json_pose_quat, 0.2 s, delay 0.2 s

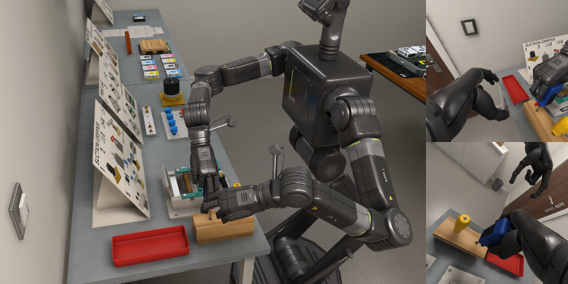R 426 195 200, 0 0 -100, 0 100 0, 36, tips 15 20 124, 24 71 125, 6 71 125, -10 40 60, -21 40 54. L 430 360 277, 14 -53 -83, -99 0 -17, 76, tips 15 -1 124, 24 -92 126, 6 -92 125, -10 -40 66, -22 -39 59. Base. Camera 643 1067 964, -21 -81 -55, -97 24 2
{"right": {"position": [0.426, 0.195, 0.200], "rotation": [0.001, -0.002, -1.000, 0.001], "gripper": 0.036, "thumb": [0.015, 0.020, 0.124], "index": [0.024, 0.071, 0.125], "middle": [0.006, 0.071, 0.125], "ring": [-0.010, 0.040, 0.060], "little": [-0.021, 0.040, 0.054]}, "left": {"position": [0.430, 0.360, 0.277], "rotation": [0.137, 0.660, -0.693, 0.253], "gripper": 0.076, "thumb": [0.015, -0.001, 0.124], "index": [0.024, -0.092, 0.126], "middle": [0.006, -0.092, 0.125], "ring": [-0.010, -0.040, 0.066], "little": [-0.022, -0.039, 0.059]}, "base": [0.000, 0.000, 0.000]}

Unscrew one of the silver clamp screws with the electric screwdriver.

{"right": {"position": [0.428, 0.148, 0.279], "rotation": [0.007, -0.038, -0.999, -0.008], "gripper": 0.021, "thumb": [0.019, 0.059, 0.110], "index": [0.022, 0.050, 0.119], "middle": [0.005, 0.052, 0.118], "ring": [-0.010, 0.041, 0.057], "little": [-0.021, 0.040, 0.052]}, "left": {"position": [0.429, 0.360, 0.277], "little": [-0.021, -0.039, 0.060]}}
